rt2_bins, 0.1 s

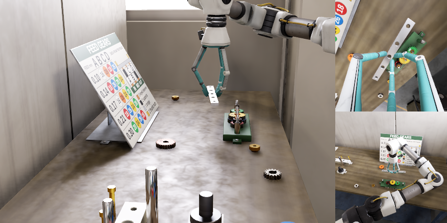R 327 -509 1010, 1 -1 -100, -78 62 -1, 20, tips 0 -21 199, 10 10 198, -11 10 197. Base. Camera 1200 429 1324, -57 -77 -28, -80 60 -1

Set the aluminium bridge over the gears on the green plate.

0 118 137 127 129 128 123 248 128 128 128 128 128 128 128 128 128 128 128 128
